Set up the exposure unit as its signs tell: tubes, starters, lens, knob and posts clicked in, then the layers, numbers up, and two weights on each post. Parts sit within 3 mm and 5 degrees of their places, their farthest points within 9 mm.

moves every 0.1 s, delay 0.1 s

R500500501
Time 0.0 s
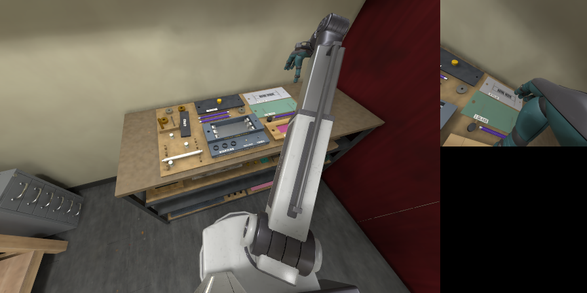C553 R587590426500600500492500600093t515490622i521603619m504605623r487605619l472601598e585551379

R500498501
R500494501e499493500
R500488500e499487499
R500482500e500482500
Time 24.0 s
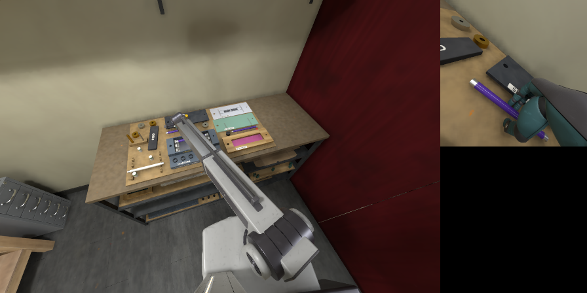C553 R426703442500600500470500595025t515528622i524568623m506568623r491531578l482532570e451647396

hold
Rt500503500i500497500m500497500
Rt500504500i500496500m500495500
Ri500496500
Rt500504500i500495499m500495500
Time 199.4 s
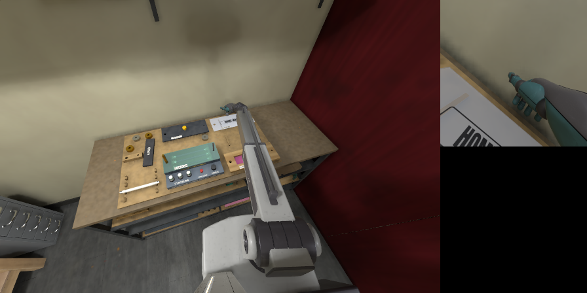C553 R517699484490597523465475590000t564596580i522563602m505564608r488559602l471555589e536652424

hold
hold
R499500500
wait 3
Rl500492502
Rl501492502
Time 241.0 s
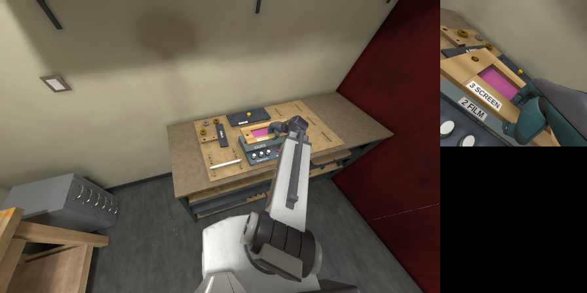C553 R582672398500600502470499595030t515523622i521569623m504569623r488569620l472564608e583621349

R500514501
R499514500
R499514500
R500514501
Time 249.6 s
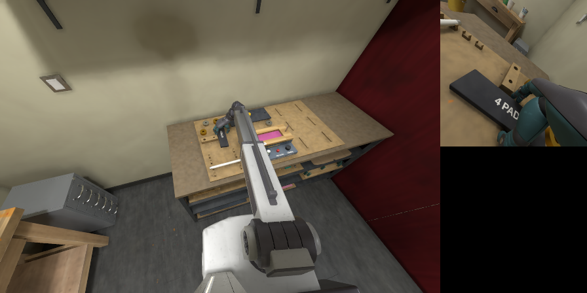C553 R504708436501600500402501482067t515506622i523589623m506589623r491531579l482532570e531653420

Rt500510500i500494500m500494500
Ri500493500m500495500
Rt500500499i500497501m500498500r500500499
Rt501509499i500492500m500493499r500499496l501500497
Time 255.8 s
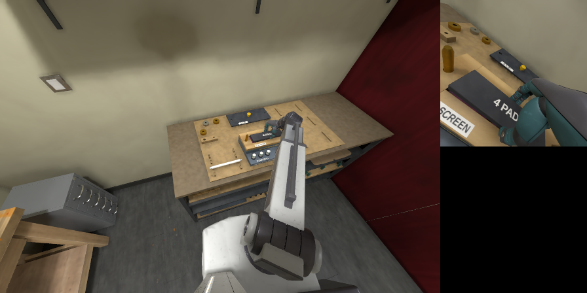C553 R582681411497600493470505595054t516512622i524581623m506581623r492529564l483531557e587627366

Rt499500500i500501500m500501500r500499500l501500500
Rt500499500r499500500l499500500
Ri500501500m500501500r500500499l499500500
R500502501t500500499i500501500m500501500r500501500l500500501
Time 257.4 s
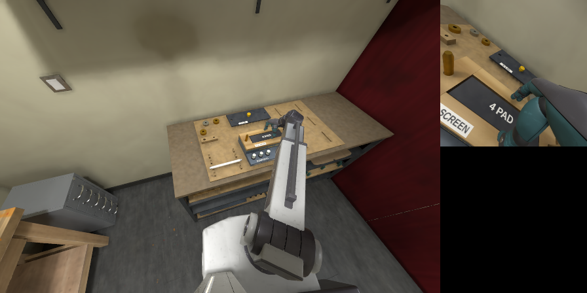C553 R582678411497600493470506595070t515506622i524588623m506593623r492531578l482532570e587625366

R500495501m500496500
hold
hold
hold
R500497501
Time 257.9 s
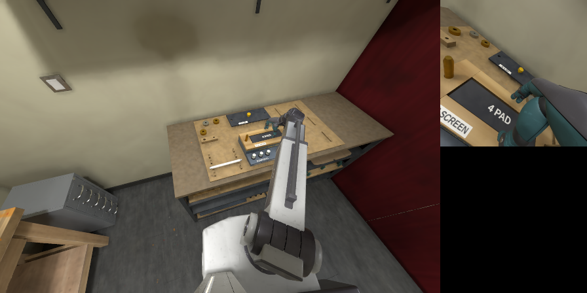C553 R582675411497600493470506595067t515506622i524588623m506589623r492532578l482532570e587623366

R500495501
R500496500
hold
hold
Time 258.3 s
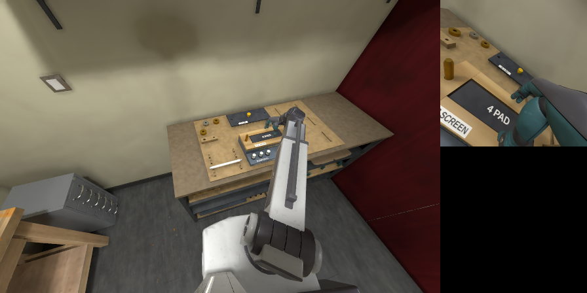C553 R582674411497600493470506595067t515506622i524588623m506589623r492532578l482532570e587621366

hold
Ri500501500
Rt500496500i499505499m500503500r499501503l500501502
Rt500491500i498510497m499508500r498511526l498505515
Rt500486500i498513497m498513501r494540542l494523531
Rt500487500i498511497m498514500r498563538l489551532
Rr500563518l491559517
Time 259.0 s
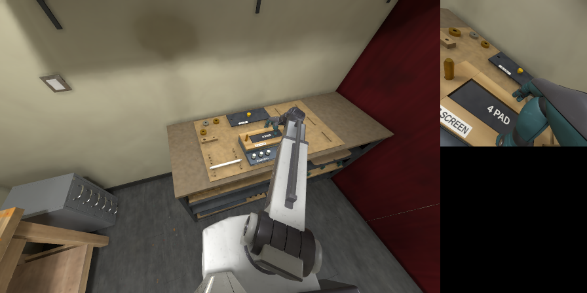C553 R582674411497600493470506595083t515499623i522597621m505596623r489541602l480537585e587621366

Rt500496499r499536502l495545501
Rr500518496
Rl500511495
R499496503t500503500i500497501m500497500r499501499l501496502
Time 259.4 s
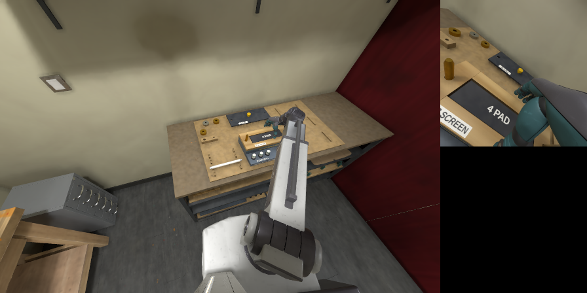C553 R582674411497600493470506595093t515490622i521603619m504605623r488600621l471594603e587621366

R498490508t500507500i500494502m500493500r499495500l501491504
R493491519501500499500t500510500i500491503m500490500r500491500l501491504
R487499534t500511500i500490503m500489500r500489500l500493503
R484506544501501499500t500511500i500489502m500489500r500490499l500493502
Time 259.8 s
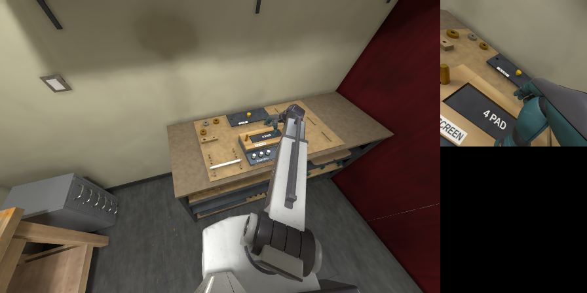C553 R581671415497600493470506595087t515496622i521598621m504599623r487599620l472590604e585619370

R483509547t500511500i500489501m500489500r500490500l500491503
R482509547502501500500t500510500i500489501m500489500r500490500l500495501
R482510548t500508500i500489500m500488500r500489500
R482510547502500499500t500507500i500494500m500495500r500490500l500497501
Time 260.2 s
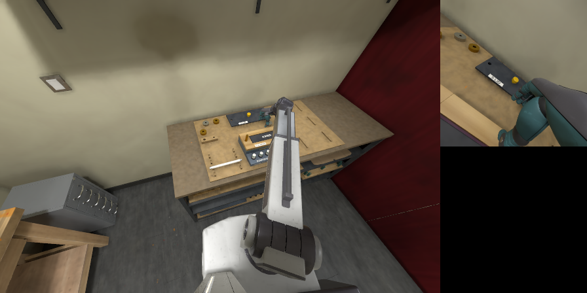C553 R574674434498600494471505595061t515509622i521584623m504586623r488587620l472581606e579622388

R482509547t500506500m500495500r500496500
R482509547502501499500t500502500i500499500m500499500r500497500
R483509548t500501500i500495500m500496500
R483510546502500500500t500497500i500499500m500498500
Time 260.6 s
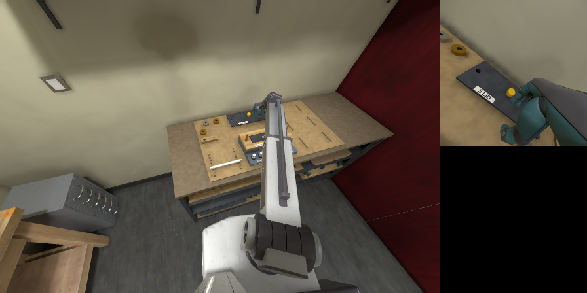C553 R566678454499600496471504596047t515517622i521578623m504578623r488578620l472579607e572625407

R483511545502500499500t500501500i500499500
R487514535502501499500t500502500i500499500m500499500
R492516520t501511498i500494499m500497499
R497513508t500501500i500501500m500500499
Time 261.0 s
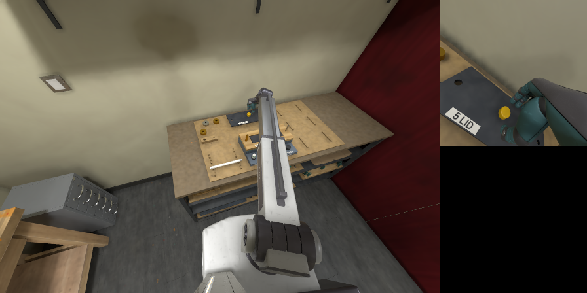C553 R559689476500600497472503596046t515516622i521576623m504576623r488577620l472578607e566637429

R500507502t500502500i500501500m500500499
Rt499497501i500504501m500502501
Ri500501500
hold
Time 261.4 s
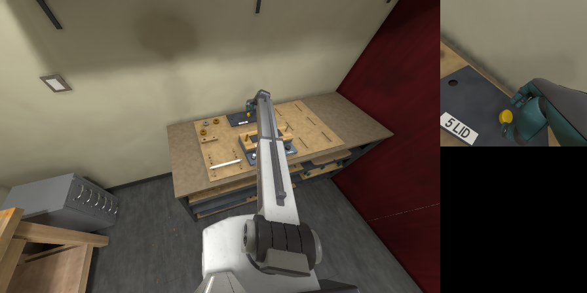C553 R558694480500600498473502596041t515520622i521575623m504576622r488577620l472578607e565641430

hold
R501506500501500500500
R503512501501499500500m500499499
R502515501
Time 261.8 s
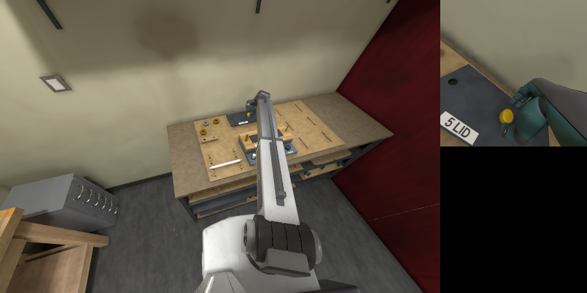C553 R558688475500600499472501596042t515519622i521576623m504577623r488577620l472578607e566634425

R501514500
R500512500
R501510500
hold
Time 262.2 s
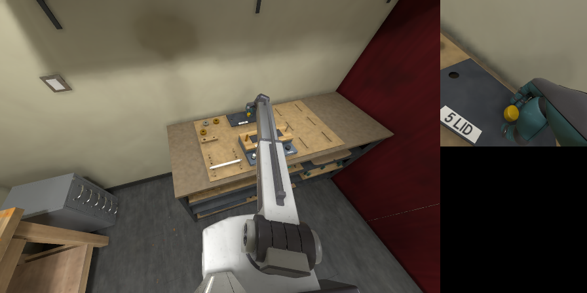C553 R559702480500600499472501596042t515519622i521576623m504576623r488577620l472578607e566647430

R500501500
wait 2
Rt500502500i500499500m500499500r500498500l500498500
Rt500506500i500496500m500496500r500494500l500495501
Rt500509500i500492500m500492500r500491500l500492501
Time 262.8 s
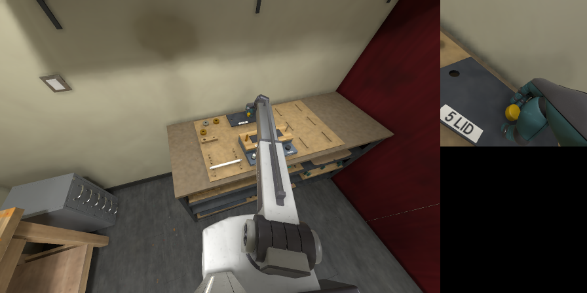C553 R559702480500600499472501596041t515520622i521575623m504575622r488576620l472577607e566648430

Rt500511500i500490500m500490500r500492500l500491500
Rt500503499i500499500m499500500l501495500
Rt501507497i500498499m500500499r500497500l501497500
Rt501513495i500495499m500499499
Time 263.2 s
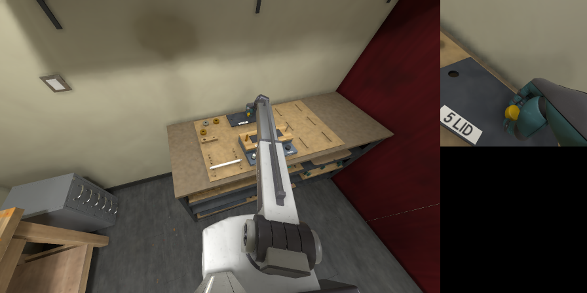C553 R559702480500600499472501596027t515527622i521569623m504569623r488567620l472568608e566648430

Rt502516495i500492499m500496499
Rt501509498i500495500m500497500
Ri500494499m500496499r500498500l500498500
Rt501509498i499492499m501495499
Rm501494499r500497500l500497500
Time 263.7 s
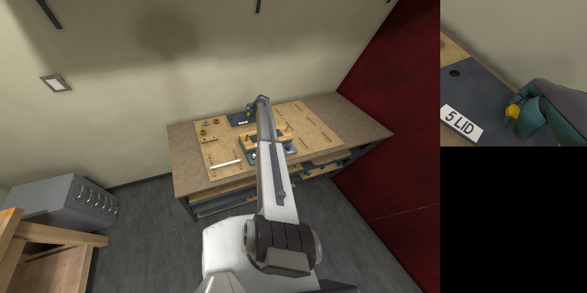C553 R559695475500600499471501596023t515531621i521568623m504569623r488565620l473567608e566641425

Rt501510497
R500499500
R500494500
R501488500
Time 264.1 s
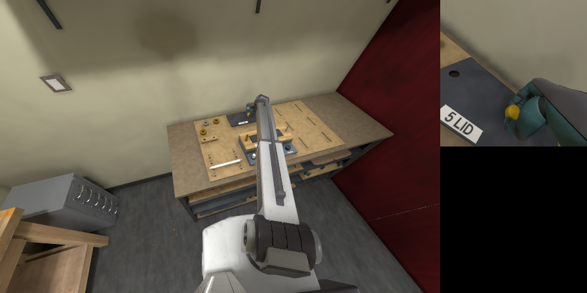C553 R559702480500600499472501596023t515530621i521567623m504569623r488563620l473565608e566648430

R501484500t501513496i500492498
R500484500t501515495i500491498
R500489500t501516494m500494498
hold
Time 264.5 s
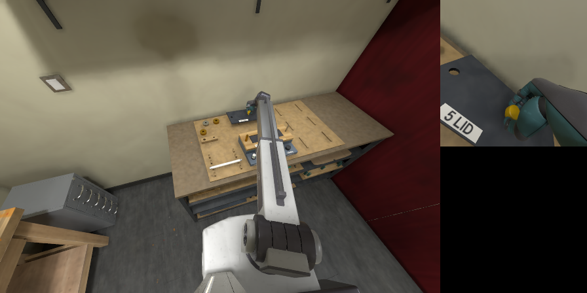C553 R559696480500600499472501596023t515530621i521567623m504569623r488563620l473565608e566643430

Rt502517494i499489498m500492498r500499500l500499500
hold
R500497500
R501490497
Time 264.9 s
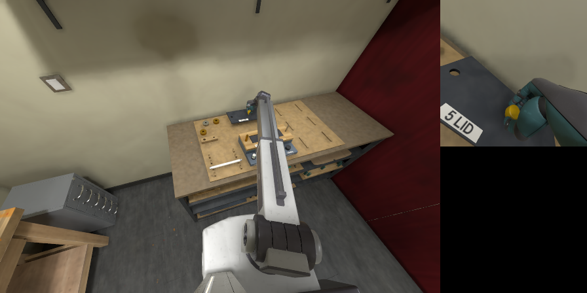C553 R559696480500600499472501596022t515531621i521567623m504568623r488562620l473564608e566642430

R503481492
R507477479
R510476467501500499500
R512475459
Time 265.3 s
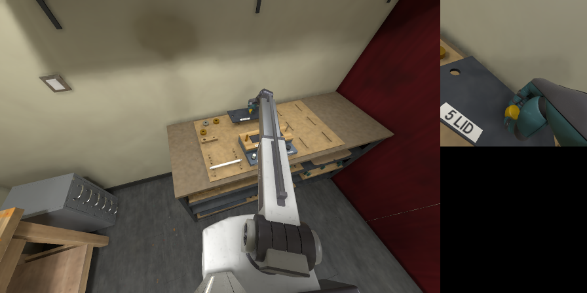C553 R561689473500600500472500596022t516531621i521567623m504568624r488562620l473564608e567637425

R513476457
R514476457
R514476458500500499500
R513477457
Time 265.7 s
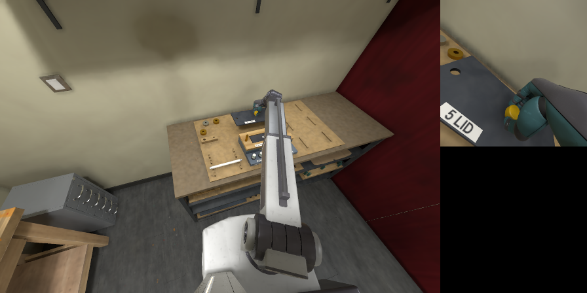C553 R566678455501600501472500596022t516531621i521567623m504568624r488562620l473564608e571628407

R513477457
R513477457500500500500
R514477458
R514477458500500499500
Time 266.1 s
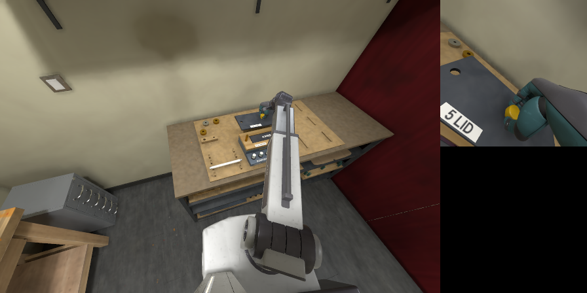C553 R572661432502600502471499596022t516531621i521567623m504568624r488562620l473564608e575613383

R514478458
R512487459500500499500
R512499463500500499500
R508510477
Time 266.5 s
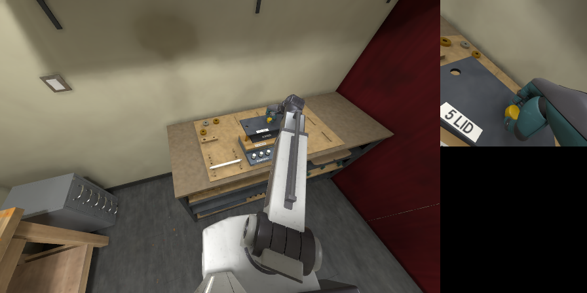C553 R578655414503600503472498596022t516531621i521567623m504568624r488562620l473564608e579607365

R503515491
R501511499
hold
hold
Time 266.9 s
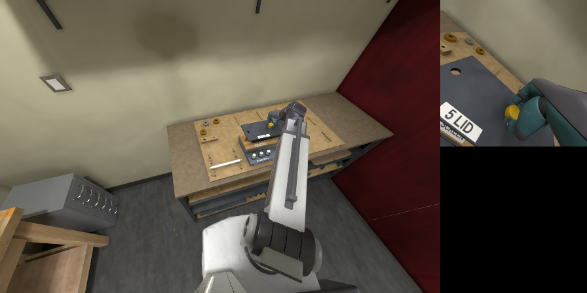C553 R579659409504600503472498596022t516531621i521567623m504568624r488562620l473564608e580611359

hold
R499500501
R498501501501499499500t501516495m500492497
R498501501501498499500
R498501501500498500500
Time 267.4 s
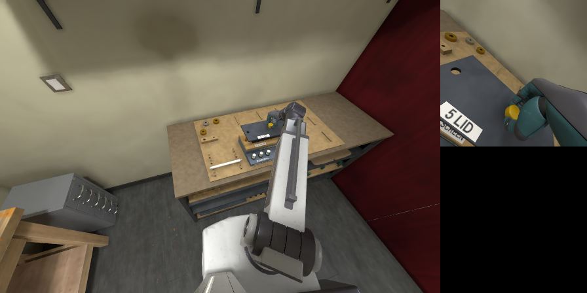C553 R579660409505600503471498596022t516531622i521567623m504568623r488562620l473564608e580611359

R499505501500499500500
R499509501
R499511501
R500510500
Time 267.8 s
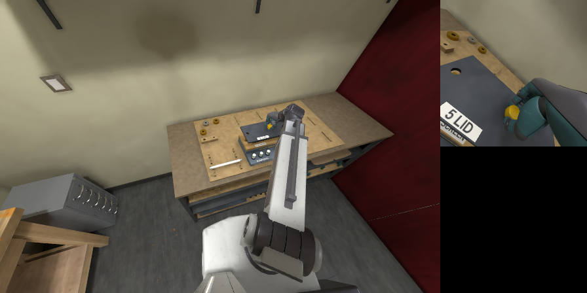C553 R579663409505600503469498595022t516530622i521567623m503568623r488562620l473564608e580613359

R500506500
hold
hold
Rt500515495i500491498m501493497
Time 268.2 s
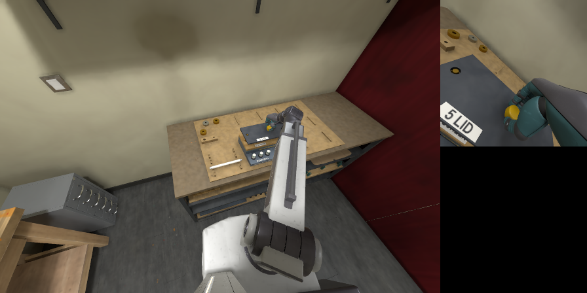C553 R579665409505600503469498595022t516530622i521567623m503568623r488562620l473564608e580616359

R500500501
R500504501
R500510500t500516494
R500513500500500499500
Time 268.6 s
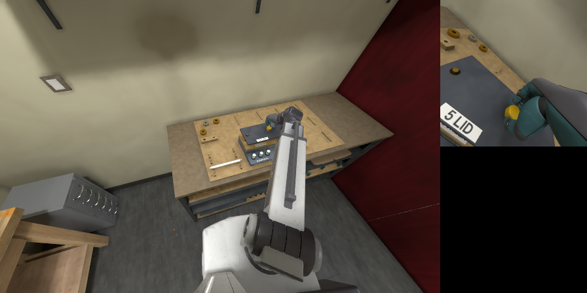C553 R579667409505600504469498595022t515530622i522566623m504568623r488562620l473564608e580616359

R500514500
R500513500500500499500
R499513500500500499500
R499511501
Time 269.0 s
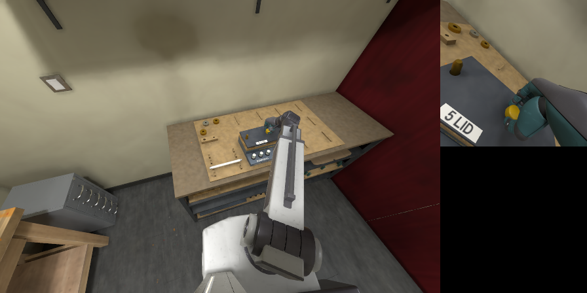C553 R579673409506600503469499595022t515531622i522567623m504568623r488562620l473564608e579621359

R500509501
R500505500
Rt501516494i499490497m501492497
hold
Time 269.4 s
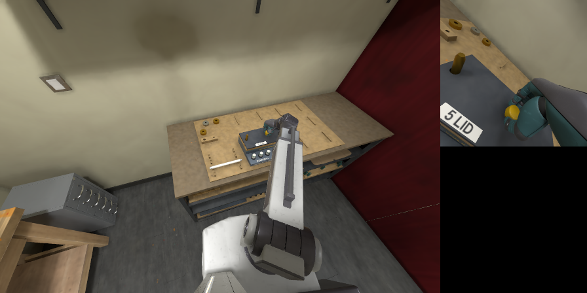C553 R578677409506600503469499595022t515531622i522567623m504568623r488562620l473564608e579625359

hold
R500500501t500508498i499495500m500496499
Rt500501500i500500501m499500500
Rt500499500i500501500m500501500r500501500l500501500
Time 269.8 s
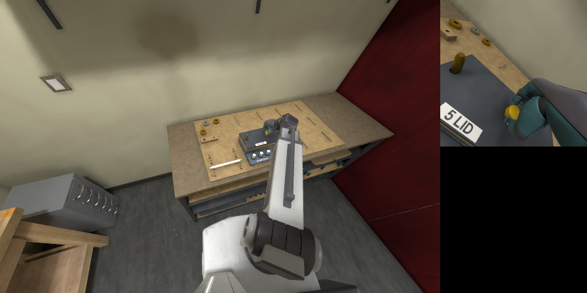C553 R578677409506600503469499595023t515530622i521567623m504568623r488562620l473564608e579625359

Rm500501500
Rt500499500i500501500m500501500r500502500l500502500
Rm500501500r500502500l500502500
Rt500495500i500505499m500505500r500506500l501506500
Rt500492500i500507500m500506500r500510500l500509500
Rr500510500l500511499
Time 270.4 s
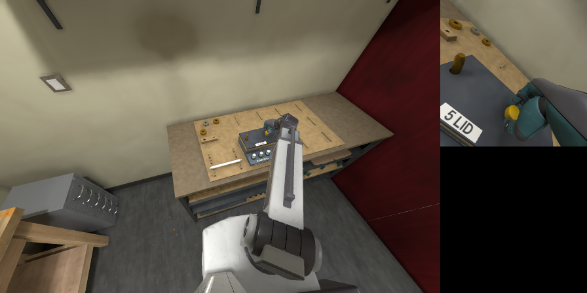C553 R578677409506600504469499595028t515527622i522569624m503571623r488565620l473567608e579625359

Rt500496500i499503500m501501500
hold
Rl500501500
hold
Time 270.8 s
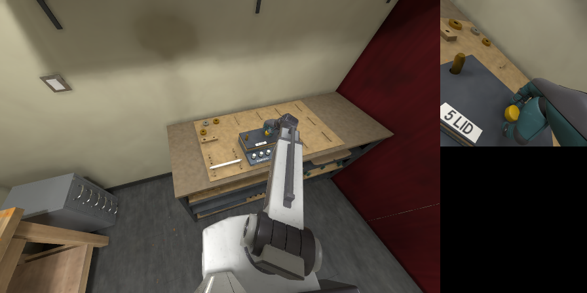C553 R578677409506600504469499595039t515520622i521575623m504575623r488575620l473577607e579625359

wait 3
R500496500
R500490501
R500486501
R500486501
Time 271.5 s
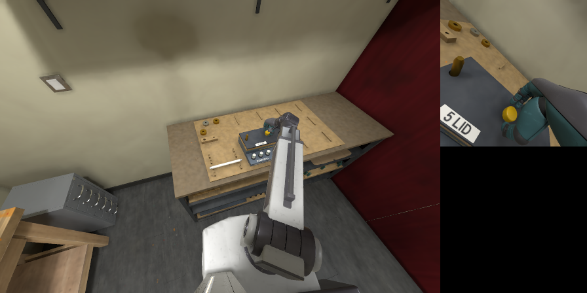C553 R578674409506600504469498595039t515520622i521575623m504575623r488575620l473577607e579623359

R500489501
hold
R500499500
hold
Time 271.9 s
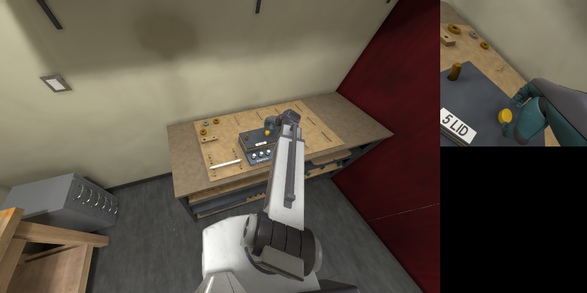C553 R578670409506600504469499595039t515520622i521575623m504575623r488575620l473577607e579619359

hold
R500498501
R500495501
R500496501
hold
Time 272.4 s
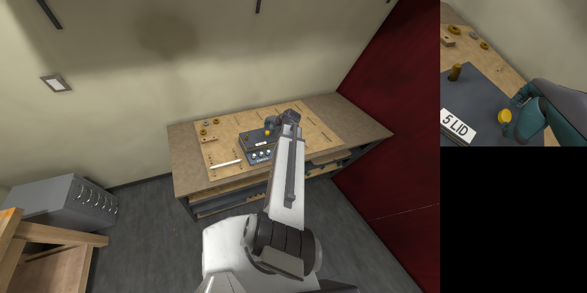C553 R578669409506600504469499595039t515520622i521575623m504575623r488575620l473577607e579619359

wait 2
Rt500497501i501504500m500502500r500499500
Rt500488501i501514499m500509501r500489496l501495500
Rt500477501i502523497m501520501r501473486l504477497
Rt500474499i502524496m502526500r503462469l507464483
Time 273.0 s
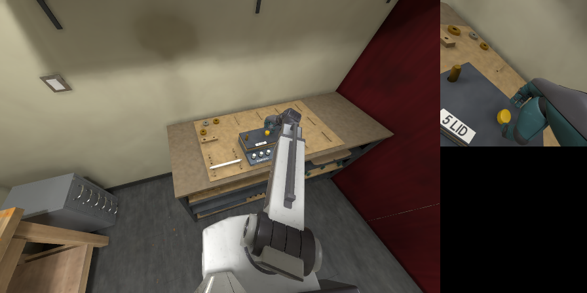C553 R578669409506600504469499595046t515517623i521579623m504577623r488573619l473576607e579618359

Rt500480499m502522499r503470466l507464470
Rr502483476l506477470
Rt500496499l503491478
Rr500499497l502497489
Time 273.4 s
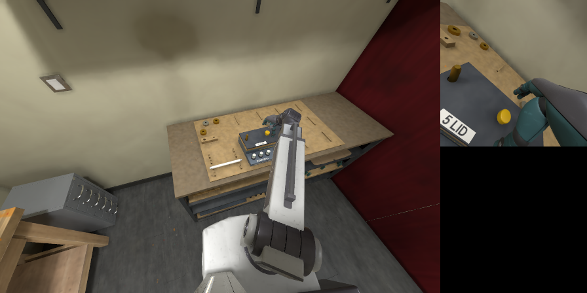C553 R578669409506600504469499595093t515492623i523603619m506604623r491534585l480536583e579618359

R499499501t500501500i501499501m500499500r501498495l502499494
R496493504t500505500i501496502m500495500
R490489507t500508500i500492502m500492500
R477496515t500510500i500490503m500489500
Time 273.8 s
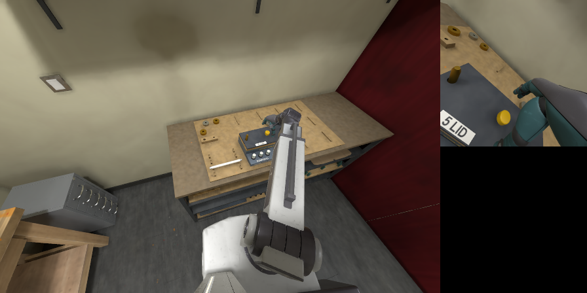C553 R578668409506600504469499595093t515491622i524602619m506604623r491532581l482533571e578617359

R465506523499500501500t500510500i500490503m500489500r500500499
R459511527t500511500i500492502m500489500
R458513528t500509500i500496501m500496500
R458513527500501501500t500502500i500496501m500496500
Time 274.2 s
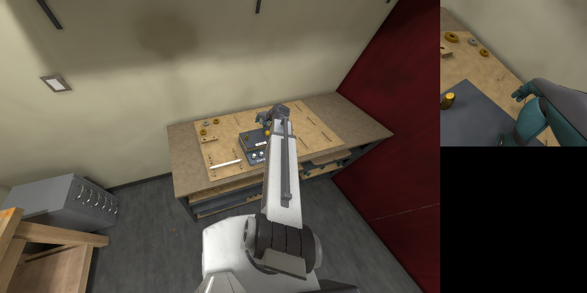C553 R564668418506600502469499595071t515504622i524590623m506590623r492531579l482533570e568618367

R458512527t500500499m500497500
R459512527500500502500t500500499
R458513527t500502500
R458513527500500501500
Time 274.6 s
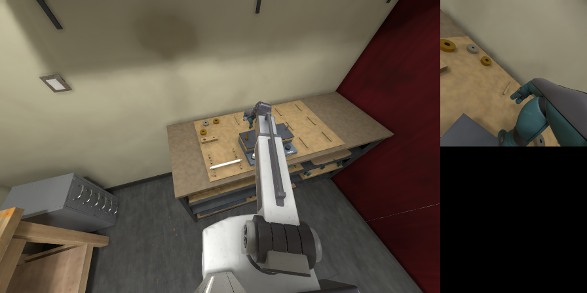C553 R546674430505600502470500595064t515507622i524586623m506586623r492532579l482533570e553622379

R459512527499500501500t500502501
R458512528t500503500i500501500m500497500r500500498
R458513527500501501500t499500500i500503500m500499500r500500499
R459513527t500500499i500499500
